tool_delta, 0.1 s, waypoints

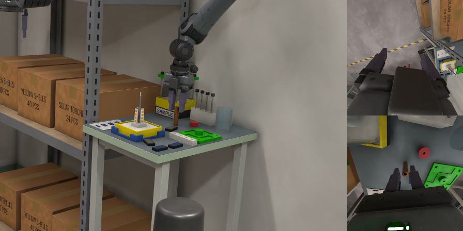R 49 494 1991, 0 100 0, 90 0 -44, 28. L -532 267 1931, 0 100 0, 97 0 24, 94. Base. Camera 1339, 2 25 97, 100 -8 0

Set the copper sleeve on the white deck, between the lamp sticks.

R500501500500500500480 L501500500 B500500500
